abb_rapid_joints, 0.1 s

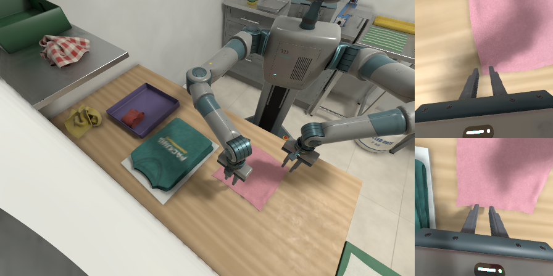R joints 92 19 -95 70 -87 86 70, 725 -108 64, 0 0 -100, 33 94 0, 28. L joints 110 26 -123 110 -80 63 57, 560 119 44, 0 0 -100, -33 -94 0, 28. Torso joints 621. Base. Camera 1050 -77 839, -52 -22 -82, -38 93 -1
T_ROB_R: MoveAbsJ [91.9,19.1,-95.3,70.5,-86.8,86.3,70.4], vmax, fine, tool0;
T_ROB_R: g_MoveTo 28.0;
T_ROB_L: MoveAbsJ [110.0,26.1,-122.6,109.6,-79.9,62.6,56.6], vmax, fine, tool0;
T_ROB_L: g_MoveTo 28.3;
Set_torso [621.0];
Set_base [0.0,0.0,0.0];

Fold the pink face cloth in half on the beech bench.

T_ROB_R: MoveAbsJ [92.2,9.1,-94.7,59.1,-86.1,87.5,69.0], vmax, fine, tool0;
